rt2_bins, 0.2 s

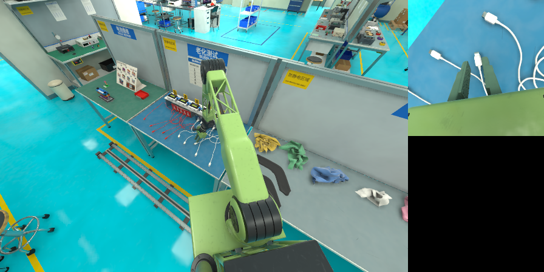R 769 127 50, -12 48 -87, 97 25 0, 26. Base. Head -10 52. Camera 14 182 1088, 61 -11 -79, -17 -99 0

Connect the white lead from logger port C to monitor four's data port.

0 128 129 126 128 128 127 192 128 128 128 128 128
